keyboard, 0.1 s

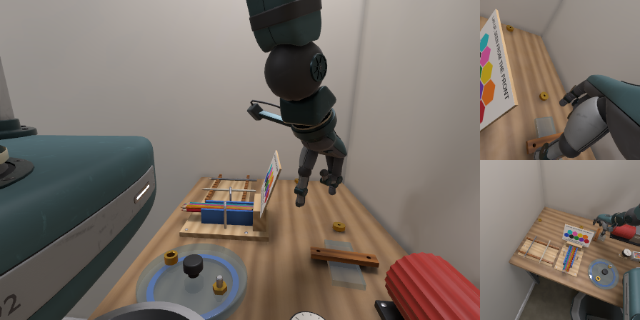R 145 172 414, -5 100 5, 83 1 56, 53, tips 15 1 125, 15 93 126, 6 43 74. Base. Camera 1184, 0 25 97, 100 0 0

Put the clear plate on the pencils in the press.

> d12 f17 s8 e2 x1
